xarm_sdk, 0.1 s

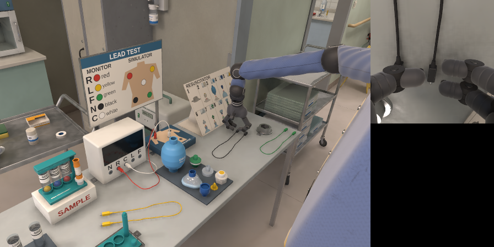R 815 -602 23, 4 -22 -97, 97 22 -1, 17, tips 0 -20 157, 15 20 159, -15 20 159. Base. Camera 31 584 862, 61 -61 -50, -69 -72 2
arm.set_servo_cartesian([815.4, -601.8, 23.3, -179.1, 13.1, 103.2])
arm.set_gripper_position(97)
arm.move_thumb(0.0, -20.1, 157.1)
arm.move_index(15.2, 20.1, 158.9)
arm.move_middle(-15.2, 19.5, 159.2)
base.move(0.0, 0.0, 0.0)

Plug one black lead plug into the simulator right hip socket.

arm.set_servo_cartesian([815.2, -603.7, 10.3, -179.4, 13.0, 102.9])
arm.set_gripper_position(103)
arm.move_thumb(0.0, -20.2, 157.3)
arm.move_index(15.2, 20.0, 159.1)
arm.move_middle(-15.2, 18.9, 159.6)
